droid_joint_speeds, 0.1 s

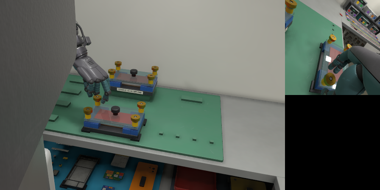R joints 4 79 149 -32 -97 122, 619 -141 85, 2 -1 -100, -56 -83 0, 43, tips 14 18 122, 24 77 123, 7 77 123, -8 30 72, -18 31 64. Torso joints 710. Base. Camera -204 -227 536, 88 -7 -47, -5 -100 5

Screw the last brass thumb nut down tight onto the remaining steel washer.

[0.01, -0.07, -0.202, -0.27, 1.13, -1.45, 0.52, 0.000, 0.000, 0.000, 0.000, 0.000, 0.000, 0.000, 0.000, 0.000, -0.001, 0.003, 0.010, -0.004, 0.006, 0.017, 0.000, 0.000, 0.000, 0.00]
